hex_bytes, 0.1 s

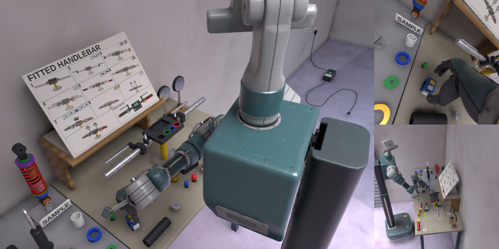R -218 846 608, -1 100 0, -60 0 80, 61, tips 15 9 124, 24 85 126, 6 85 125, -10 40 66, -21 39 60. Base. Camera 924, -2 62 78, 100 3 0

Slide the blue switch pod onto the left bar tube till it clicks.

8008018118008008005EC800800800800800800800800800800800800800800800800800800
